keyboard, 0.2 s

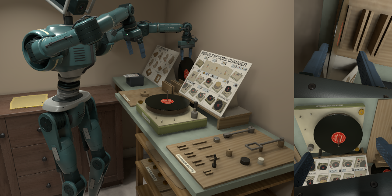R -47 216 1221, 23 96 14, -54 1 84, 110. L 279 329 1706, 4 100 1, -93 5 -36, 51. Base. Camera 583, 0 35 94, 100 -1 0

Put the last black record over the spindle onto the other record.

L> x40
